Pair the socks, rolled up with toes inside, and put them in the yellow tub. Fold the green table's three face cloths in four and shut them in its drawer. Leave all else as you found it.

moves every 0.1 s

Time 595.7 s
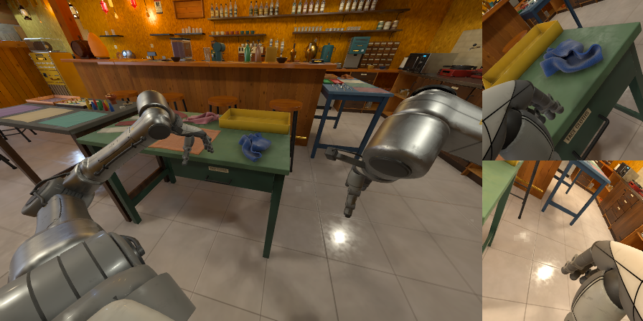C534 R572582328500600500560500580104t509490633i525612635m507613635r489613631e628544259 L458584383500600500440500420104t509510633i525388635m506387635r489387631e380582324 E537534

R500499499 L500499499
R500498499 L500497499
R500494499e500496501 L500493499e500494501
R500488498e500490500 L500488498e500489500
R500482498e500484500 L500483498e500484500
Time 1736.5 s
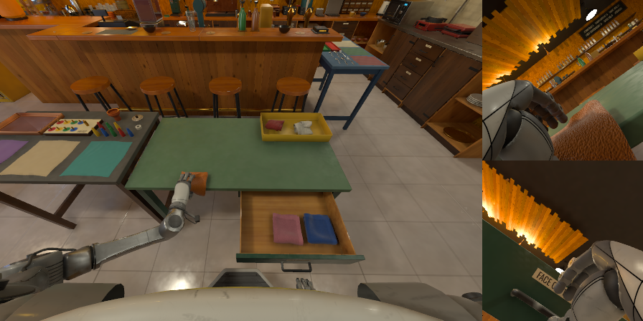C550 R558705259500533595500405533030t515528634i525574635m506574635r489575631e595638211 L438676357500571570500570429069t512492634i525408635m506406635r489408631e374620258 E500550

Lt500498500i500502500m500501500r500501500e498496503
L500497499t501496500i500503500m500504500
L500498500501500500500t500493500i500503500m500502500r500503500
Lt500498500i500501500m500501500r499500500
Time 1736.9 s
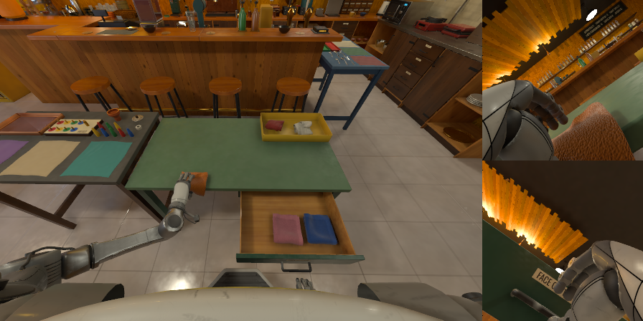C550 R558706259500533595500405533030t515528634i525574635m506574635r489575631e594639211 L437675357500571570500570429064t512491634i525411635m506409635r489410631e374619258 E500550

Lt500496500i500501500m500501500r500501500
Lt500497500i500499500r500498500
Lt500497500i500498500
L501500500501500500500
L501501499503500500500t500498500i500498500m500499500r500498500
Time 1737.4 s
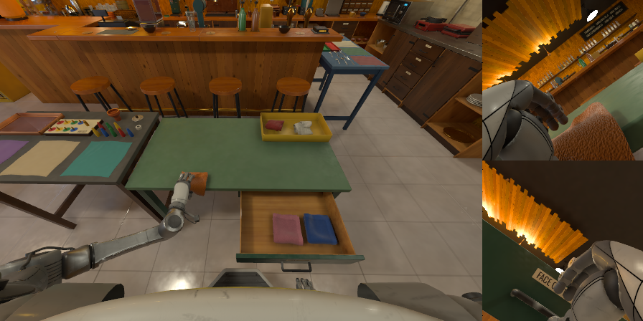C550 R558706259500533595500405533030t515528634i525574635m506574635r489575631e594638211 L437675357500571571500571429065t512491634i525410635m506410635r489410631e374619258 E500550

L501503498505500500500
L501505498506501500500i500498500m500498500r500497500
L500506498508500500500t500499500i500498500m500497500
L501507497509500500500t500499501m500498500
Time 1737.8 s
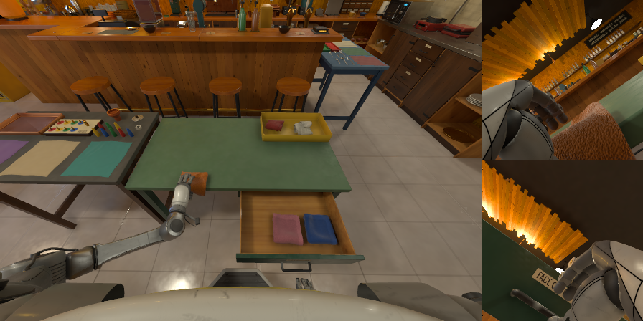C550 R558706259500533595500405533030t515528634i525574635m506574635r489575631e594638211 L437676357500565576500576435066t512490634i525408635m506408635r489407631e376621258 E500550

L501507496509500500500t500502501i500497500m500497500r500497500
L501506496509501500500t500501500i500499500m500499500r500499500
L501505497509501500500t499503500i500497500m500497500r500497500
L500505497509500500500t500503499
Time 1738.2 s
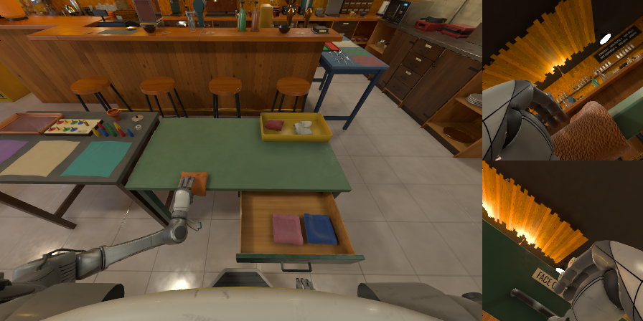C550 R558706259500533594500406533030t515528634i525574635m506574635r489575631e594638211 L438679356501554584499584446070t512492634i525406635m506405635r489405631e380624259 E500550

L500505497509500500500t499503500i500497500m500497500r500497500
L501504496509500500500
L501503497508500500500t500502500i500498500m500498500r500498500
L501503497507500500500t500502500
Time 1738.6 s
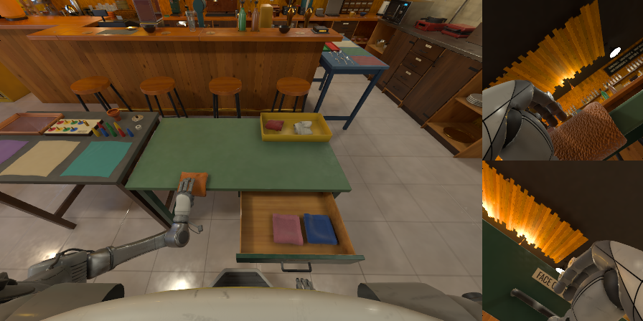C550 R558706259500533594500406533030t515528634i525574635m506574635r489575631e594638211 L438680355501543590499590457076t511495634i525403635m506402635r488402631e384628259 E500550

L500502498505500500500
L500501498504500500500
L500500499
hold
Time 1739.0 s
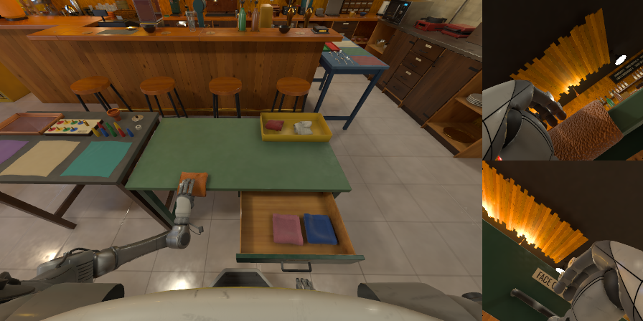C550 R558706259500533595500405533030t515528634i525574635m506574635r489575631e594638211 L438681355501537593499593463079t511497634i525402635m506402635r488401631e386629260 E500550

hold
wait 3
L499499499
hold
hold
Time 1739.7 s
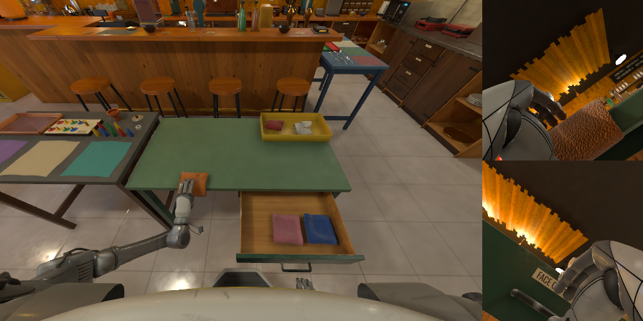C550 R558706259500533595500405533030t515528634i525574635m506574635r489575631e594638211 L438681355501537593499593463079t511497634i525402635m506402635r488401631e386629260 E500550

hold
L500501500501500500500t500499500
L500502500502500500500m500501500r500501500
L500503499504499500500t500496500i500502500
L500504499505499500500t500499500i500501500
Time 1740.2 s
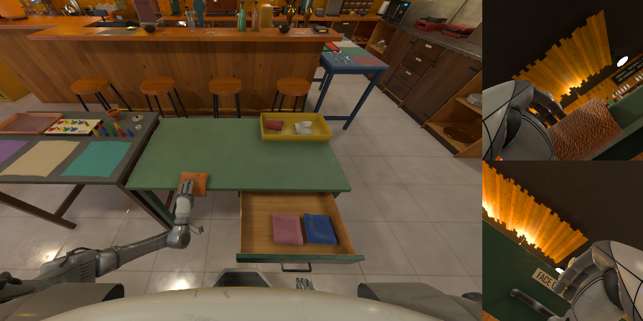C550 R558706259500533595500405533030t515528634i525574635m506574635r489575631e594638211 L438682355501535594500594465077t511496634i525402635m506402635r488402631e388630261 E500550

L500505499506500500500t500498500i500501500m500501500r500501500
L500505500507500500500t500493500i500504500m500503500r500503500
L500505500507500500500t500498500i500503500
L500504500506499500500t500497500r500505500
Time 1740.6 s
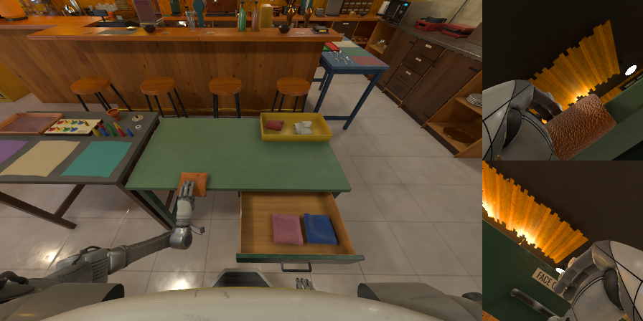C550 R558706259500533594500406533030t515528634i525574635m506574635r489575631e594638211 L437684355501526597500597474069t512491634i525406635m506405635r488404631e394633263 E500550

L500503500505500500500t500492500i500505500m500504500r500507500
L500502500504500500500t500499500i500503500m500503500r500502500
L500502500t500498500i500503500m500502500r500503500
L500501500502500500500t499503500i500501500m500502500r500499500
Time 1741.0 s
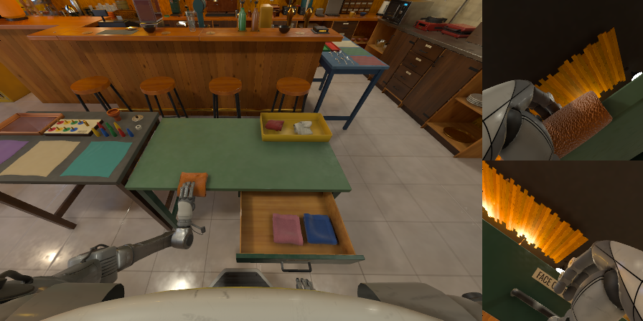C550 R558706259500533595500405533030t515528634i525574635m506574635r489575631e594638211 L437685356501520598500598480065t512488634i525407635m506407635r488407631e398635264 E500550

hold
Li500502500
Lr500501500
Lm500502500
hold
L500500500499500500500i500503500r500502500
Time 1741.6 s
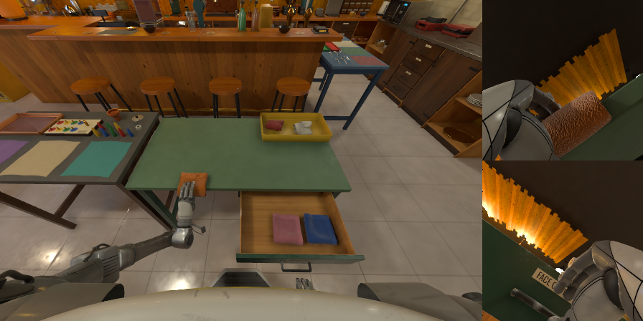C550 R558706259500533595500405533030t515528634i525574635m506574635r489575631e594639211 L437685356501519598500598481066t512489634i525407635m506408635r488407631e399635265 E500550

L500500500498500500500t500501500
L500500501496500500500
L500500501495500500500i500502500r501500500
L500500502495500500500m500501500
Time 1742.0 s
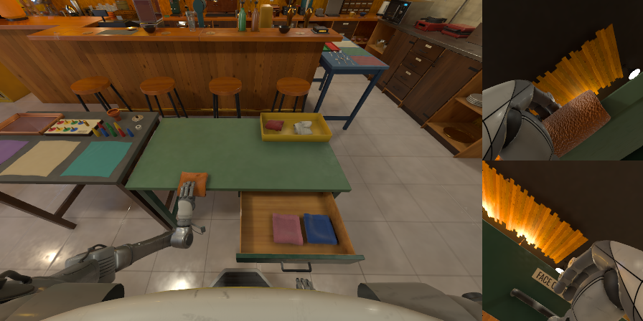C550 R558706259500533595500405533030t515528634i525574635m506574635r489575631e594639211 L437685356501524597500597476066t512490634i525407635m506408635r489407631e397634264 E500550

L500500503494500500500
L500500503493500500500i500502500
L500499502493500500500
L500499502493500500500
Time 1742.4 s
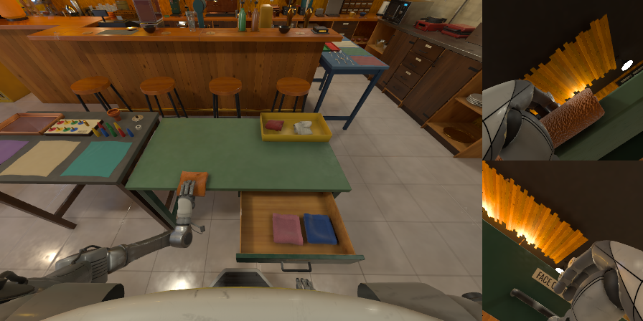C550 R558706259500533595500405533030t515528634i525574635m506574635r489575631e594639211 L437685357500532595500595468067t512490634i525407635m507407635r489406631e393632263 E500550

L500499503493500500500r499501500
L500499502494500500500
L500499501495500500500
L500499501496500500500
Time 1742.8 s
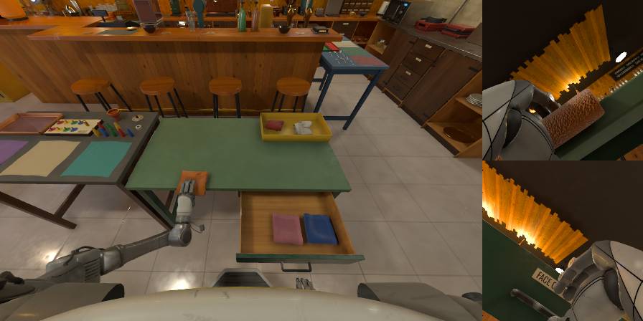C550 R558706259500533595500405533030t515528634i525574635m506574635r489575631e594639211 L438684358500539592500592461067t512490634i525407635m506407635r488406631e389631262 E500550

L499499501497500500500
L499500500498500500500m500502501
hold
hold
L499497498500500500500i500504501m500503500r500502500
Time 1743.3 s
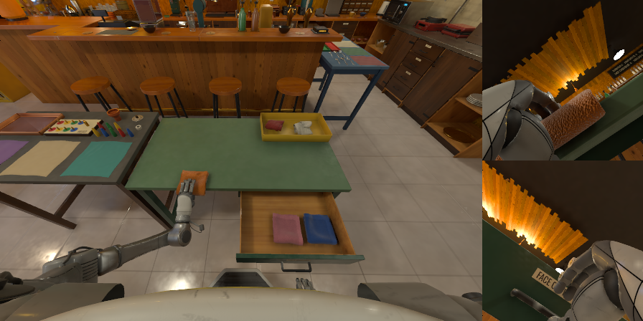C550 R558706259500533595500405533030t515528634i525574635m506574635r489575631e594639211 L437684358500540591500591460067t512490634i525407635m507407636r488406631e388630261 E500550

L499493495501501500500t500499499i500502500m500502499r500505500
L499492494502501500500t500493500i500505500m500503499r500506500
L500492494t500499500i500502500m500503500r500502500
L500492496502500500500t500497500i500504500m500505500r500503500
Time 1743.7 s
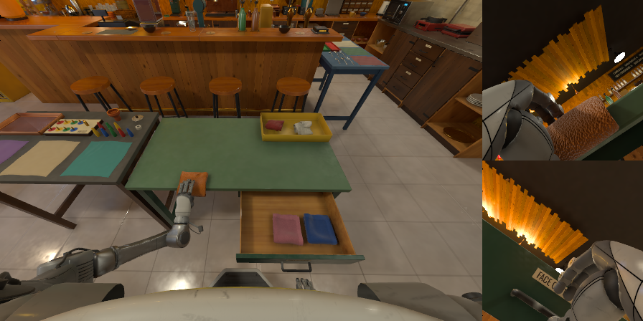C550 R558706259500533595500405533030t515528634i525574635m506574635r489575631e594638211 L437681356501539592500592461060t513486634i525410636m507410635r489411631e386629260 E500550

L499492497t500498500i500502500m500501500r500504500
L499493498t501490499i500505499m500501499
L499494498t501488499i500506500m500502500r500504500
L500494498500500500500t500501500i500501500m500501500r500501500
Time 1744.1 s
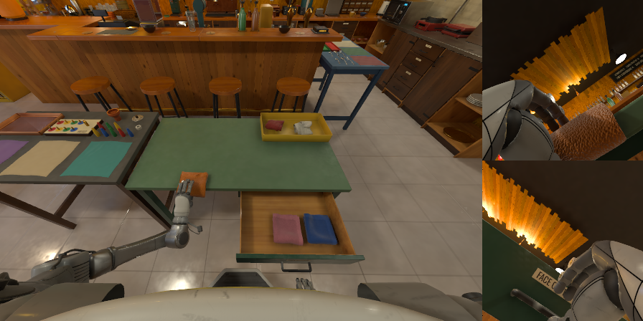C550 R558706259500533595500405533030t515528634i525574635m506574635r489575631e594638211 L437679355501538593500593462048t514479634i525416635m507413635r489415631e385628259 E500550

L500494498t500502500i500502500m500504500r500504500
L500494498499500500500t500499501i500505500m500505500r500505500
L500493498498500500500t501496500i500505500m500506500r500505500
L500493498498500500500i500505500m500505500r500505500
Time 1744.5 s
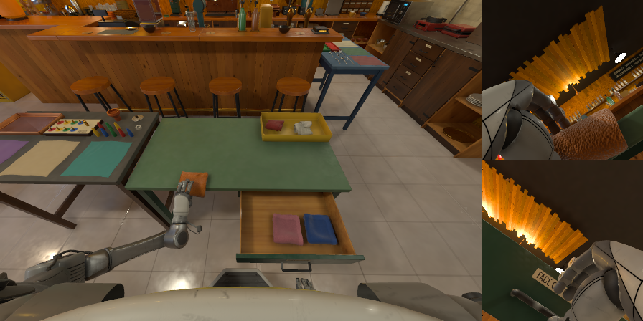C550 R558706259500533595500405533030t515528634i525574635m506574635r489575631e594638211 L437677354501540592500592460043t514479634i525420635m506418635r489420631e383627258 E500550

L500494497498500500500t501496500i500505500m500505500
Lm500505500
Lt501497500i500502500r500501500
L500499499t500496500i500502500m500501500r500504500
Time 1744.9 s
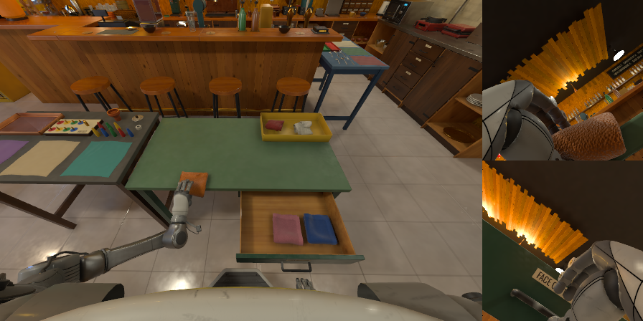C550 R558706259500533595500405533030t515528634i525574635m506574635r489575631e594638211 L437675354501541591500591459034t514475634i525425635m506424635r489424631e381626257 E500550

Lt500499500i500500501m500501500r500501500
Lt500497500i500502500r500502500
Lt500501500i500499500r500498500
hold
Lt500501500
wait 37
L500496500499500500500t500498500i500502500m500501500r500502500
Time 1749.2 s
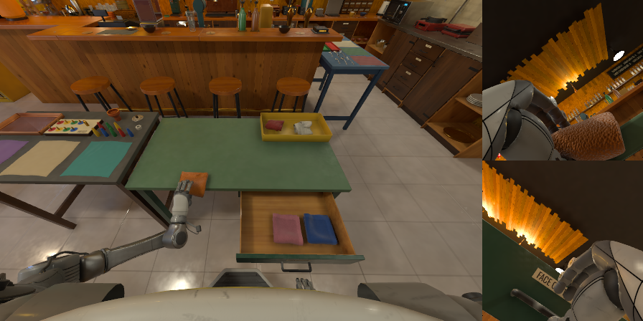C550 R558706259500533595500405533030t515528634i525574635m506574635r489575631e594638211 L437675354501541591500591459033t514474634i525425636m506425635r489424631e381626257 E500550

L500494500t501495500i500505500m500504500r500505500
L500493499498500500500i500505500m500504500r500505500
L500495499t501495500i500505500m500504500r500505500
L500496500498500500500t501496500i500504500m500504500r500504500
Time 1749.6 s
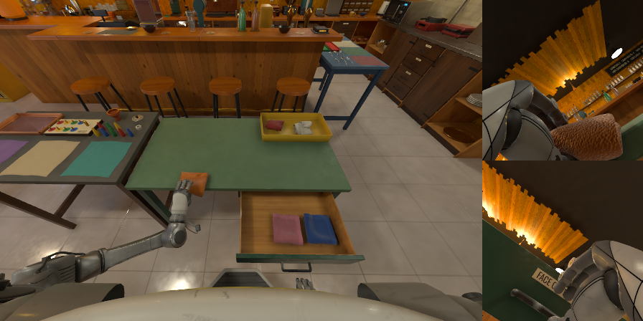C550 R558706259500533595500405533030t515528634i525574635m506574635r489575631e594638211 L437673354501543590500590457024t515470634i525430636m506429635r489430631e379625257 E500550

L500497500498501500500t501496500i500505500m500505500r500505500
L500498500498501500500t501495500i500505500m500505500r500504500
L500498500498500500500t501495500i500505500m500505500r500505500
L500498500498500500500t501494500i500505500m500505500r500504500
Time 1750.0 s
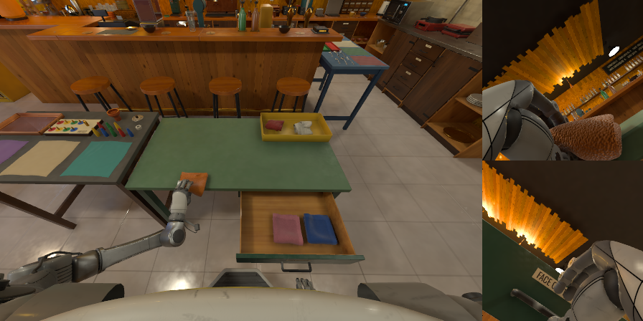C550 R558706259500533595500405533030t515528634i525574635m506574635r489575631e594638211 L437673354501546589500589454017t516467635i525435636m506434635r489435632e378623257 E500550

L500498499497500500500t501493500i500506500m500505500r500505500
L500499500t501492499i500508499m500506500r500506500
L500499500498500500500t501496499i499509499m500506500r500506500
Li499509498m500507499r500506499
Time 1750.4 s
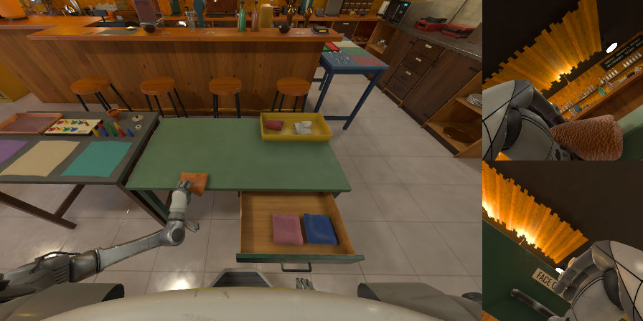C550 R558706259500533595500405533030t515528634i525574635m506574635r489575631e594638211 L436673354501549587500587451013t515468636i526439637m507439636r489441632e377623256 E500550

Li499503499m500507499r500507499
Lm500507499
Lm500507499r500504500
Lt502487497i499506498m500503498
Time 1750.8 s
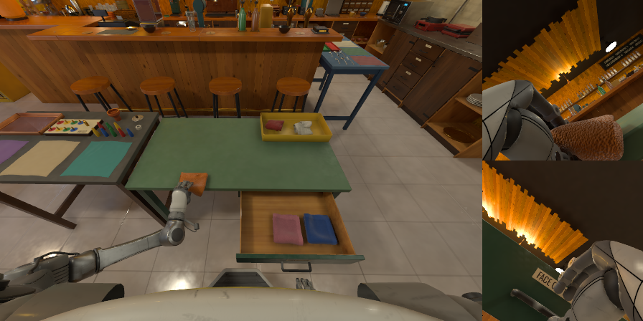C550 R558706259500533595500405533030t515528634i525574635m506574635r489575631e594638211 L436673354501550587500587450012t515471636i525440636m507444637r489447632e377623256 E500550

Lt503480495i498510497m499504497
Lt503474492i498513495m499506496
Lt503473492i498513495
Lt503474492
Lt503474493
Lt503474493
L501498499t503474493
L501495498499500500500t503474492m499508496
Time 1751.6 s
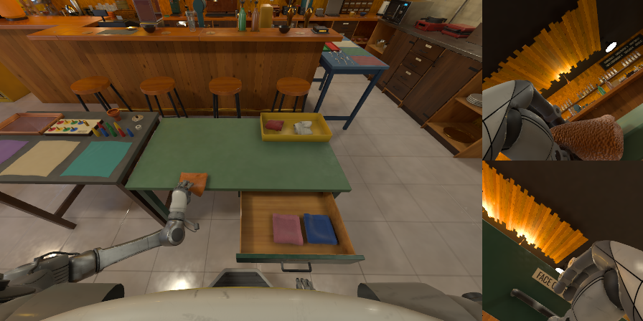C550 R558706259500533595500405533030t515528634i525574635m506574635r489575631e594638211 L437673354501549587499587451009t515468636i526443636m507442636r489447632e377623256 E500550

L500491496498500500500t503474492
L500486494498500500500t503474492
L501483492498499500500t503474492
L503480491498499500500t503474492e490492495
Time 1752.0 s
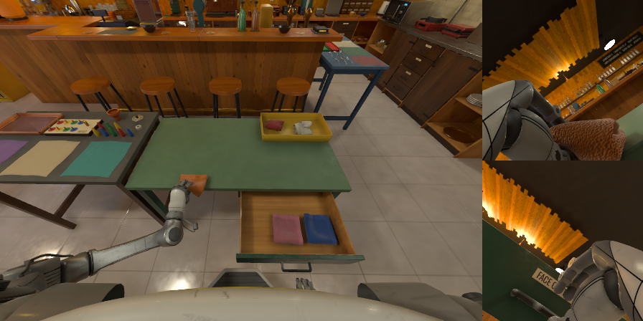C550 R558706259500533595500405533030t515528634i525574635m506574635r489575631e594638211 L437668352501552585500585448009t515468636i526443636m506442636r489447632e374621254 E500550

L504480490497500500500t503474492
L504481489497500500500t503474492
L505485488497500500500t503474492
L506488488497500500500t503474492
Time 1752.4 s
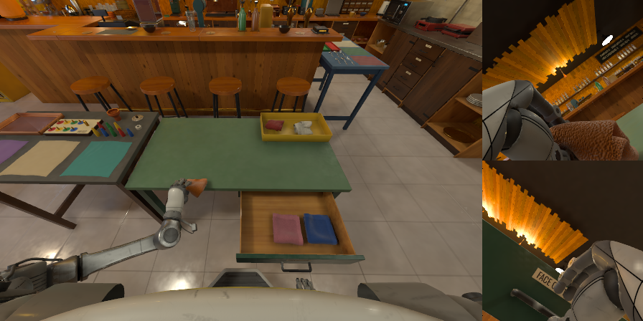C550 R558705259500533595500405533030t515528634i525574635m506574635r489575631e594638211 L438661348501556583500583444009t515468636i526443636m506442636r489447632e370617251 E500550

L508491488497500500500t503474492
L511493487497500500500t503474492
L514493486497500500500t503474492
L517493485497500500500t503474492
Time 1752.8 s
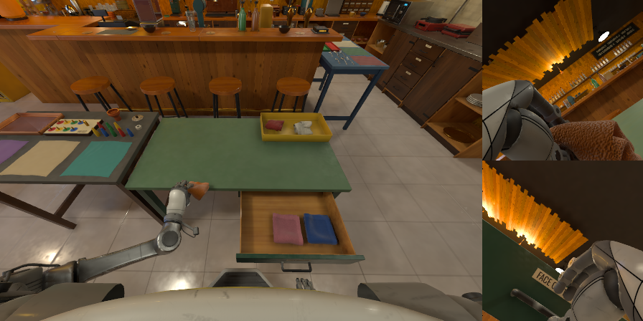C550 R558705259500533595500405533030t515528634i525574635m506574635r489575631e594638211 L442658343501560580500580440009t515468636i526443636m506442636r489447632e370618248 E500550

L519494485497500500500t503474492
L520495485497500500500t503474492
L521495486497500500500t503474492e509510497
L522496487497500500500t503474492e511511498
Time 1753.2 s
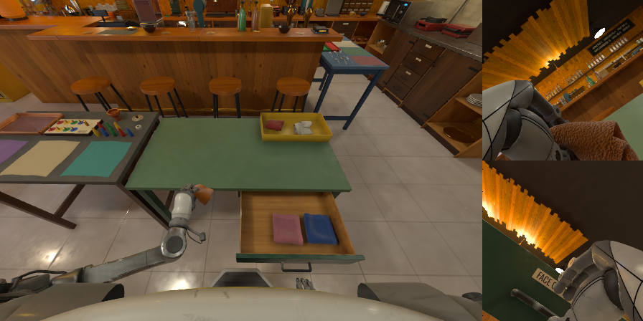C550 R558705259500533595500405533030t515528634i525574635m506574635r489575631e594638211 L450656337500563577500577437009t515468636i526443636m506443636r489447632e374622246 E500550

L522496488497500500500t503474492e512512498
L522497489497500500500t503474492e514512497
L521498491497500500500t503474492e514512498
L521499493497500500500t503474492e515512499
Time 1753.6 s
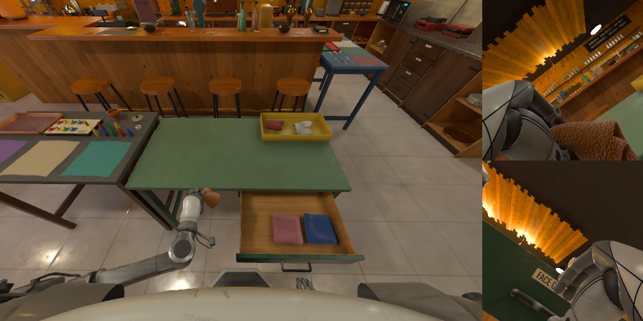C550 R558705259500533595500405533030t515528634i525574635m506574635r489575631e594638211 L459655332500566575500575434009t515468636i526443636m506443636r489447632e379627245 E500550

L520499493t503474492e515512500
L520499494498500500500t503474492
L521499494t503474492
L521499495498500500500t503474492
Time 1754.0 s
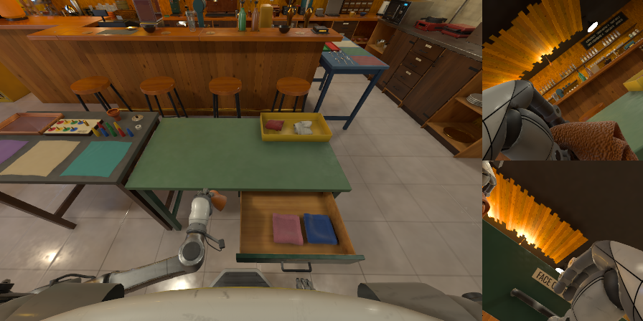C550 R558705259500533595500405533030t515528634i525574635m506574635r489575631e594638211 L468655330500568573500573432009t515469636i526443636m506443636r489447632e386632245 E500550

L521499495t503474492
L521499495498501500500t503474492
L522499495498501500500t503474492e519510503
L522499495498500500500t503474492e520510504
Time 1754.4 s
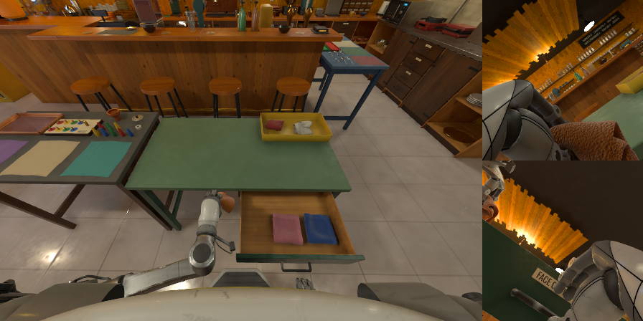C550 R558705259500533595500405533030t515528634i525574635m506574635r489575631e594638211 L477655328500570571499571430009t515469636i526443636m506443636r489447632e394636245 E500550

L522499496t503474492
L522500496498500500500t503474492
L522499497t503474492
L522499497498500499500t503474492
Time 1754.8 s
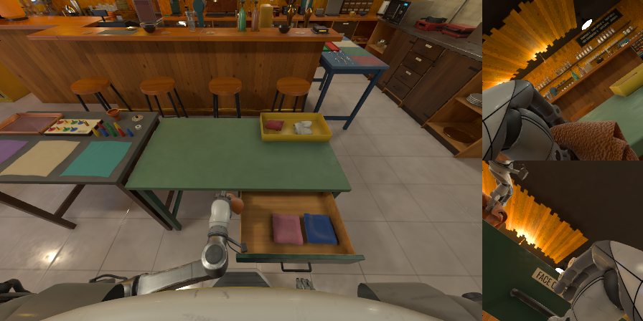C550 R558705259500533595500405533030t515528634i525574635m506574635r489575631e594638211 L486655327500572570499570428009t515469636i526444636m506443636r489447632e403641246 E500550

L522499498498500499500t503474492e521508504
L521500498498500500500t503474492e521507505
L521500499498500500500t503474492e521506505
L523500500498501500500t503474492
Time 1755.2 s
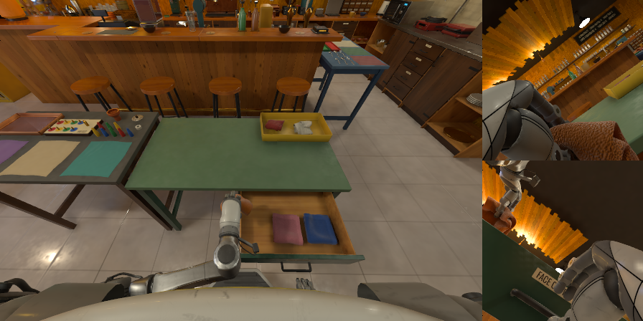C550 R558705259500533595500405533030t515528634i525574635m506574635r489575631e594638211 L495655326500573568500568427009t515469636i526444636m506443636r489447632e411644247 E500550

L524500500498501500500t503474492
L524501500498500500500t503474492
L524502501498500500500t503474492
L524503501498500500500t503474492
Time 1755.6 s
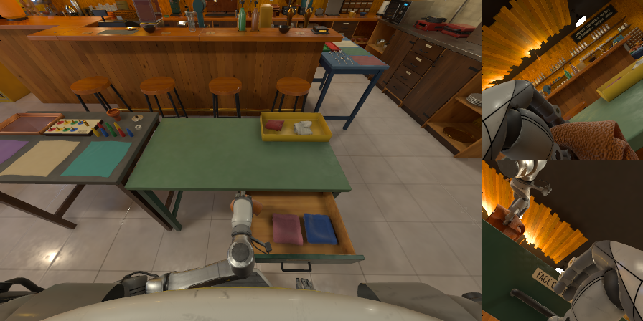C550 R558705259500533595500405533030t515528634i525574635m506574635r489575631e594638211 L505656326500575566499566425009t515469636i526444636m506443636r489447632e422646248 E500550

L523505501498500500500t503474492
L521506501498500499500t503474492e520502506
L517506502498500499500t503474492
L512507503498500500500t503474492
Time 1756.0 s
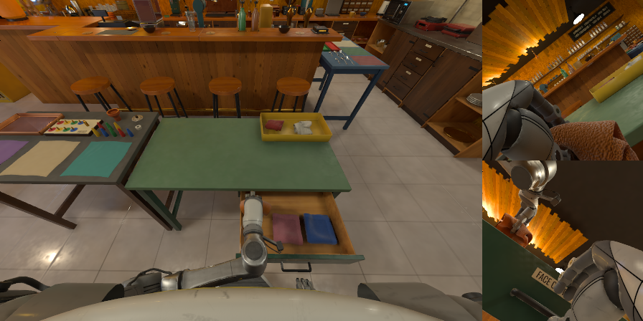C550 R558705259500533595500405533030t515528634i525574635m506574635r489575631e594638211 L514658327500576565500565424009t515469636i526444636m506443636r489447632e430647250 E500550

L508509503498500500500t503474492
L506513504498501500500t503474492
L504516506497501499500t503474492
L502517507t503474492
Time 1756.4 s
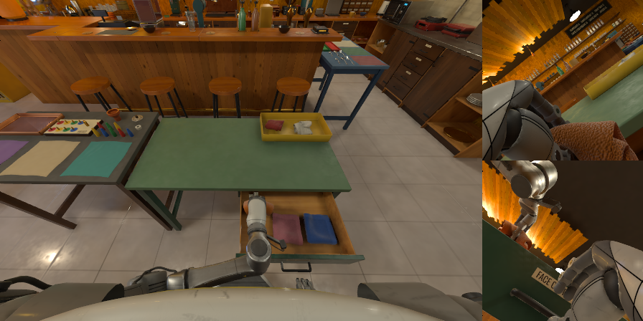C550 R558705259500533595500405533030t515528634i525574635m506574635r489575631e594638211 L517664329500578563499563422009t515469636i526444636m506443636r489447632e433647251 E500550

L501516506498500500500t503474492
L500513504t503474492
L499508502t503474492
L499504500t503474492
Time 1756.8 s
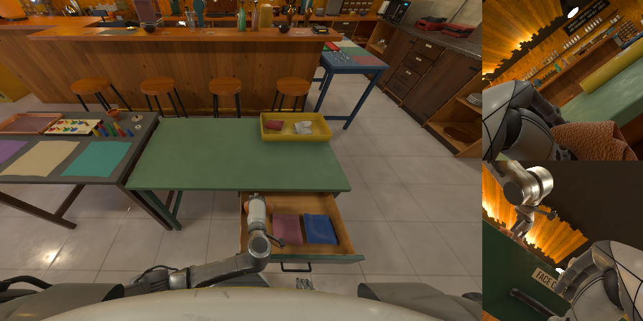C550 R558705259500533595500405533030t515528634i525574635m506574635r489575631e594638211 L518669331500579562499562421009t515469636i526444636m506443636r489447632e434647252 E500550

Lt503474492
Lt503474492
Lt503474492
Lt503474492
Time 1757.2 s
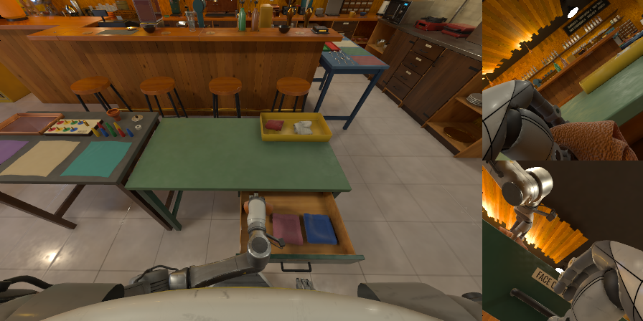C550 R558705259500533595500405533030t515528634i525574635m506574635r489575631e594638211 L518670331500579562499562421009t515469636i526444636m506443636r489447632e434647252 E500550

Lt503474492
L499499500t503474492
Lt503474492
Lt503474492
